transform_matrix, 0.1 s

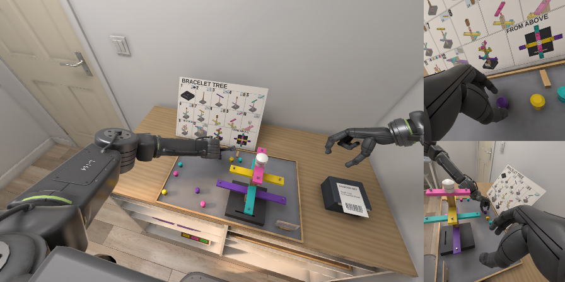R 494 -240 299, -38 32 -87, 65 76 0, 41, tips 12 12 104, 20 66 105, 6 66 105, -8 34 55, -18 33 50. L 619 115 39, 11 -23 -97, -90 -43 0, 18, tips 13 -18 105, 13 -61 106, 5 -36 63, -8 -34 56, -18 -33 50. Base. Camera 131 19 674, 65 17 -74, 26 -97 0
right matrix: -0.664 0.646 -0.376 0.494 0.561 0.763 0.322 -0.240 0.495 0.003 -0.869 0.299; gripper: 0.041; thumb: 0.012 0.012 0.104; index: 0.020 0.066 0.105; middle: 0.006 0.066 0.105; ring: -0.008 0.034 0.055; little: -0.018 0.033 0.050
left matrix: 0.412 -0.905 0.109 0.619 -0.874 -0.426 -0.233 0.115 0.257 0.000 -0.966 0.039; gripper: 0.018; thumb: 0.013 -0.018 0.105; index: 0.013 -0.061 0.106; middle: 0.005 -0.036 0.063; ring: -0.008 -0.034 0.056; little: -0.018 -0.033 0.050
base: 0.000 0.000 0.000

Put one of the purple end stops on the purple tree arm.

right matrix: -0.664 0.646 -0.376 0.494 0.560 0.763 0.322 -0.240 0.495 0.003 -0.869 0.299; middle: 0.005 0.067 0.105; little: -0.017 0.033 0.050
left matrix: 0.413 -0.904 0.111 0.620 -0.874 -0.427 -0.232 0.113 0.257 -0.002 -0.966 0.030; gripper: 0.017
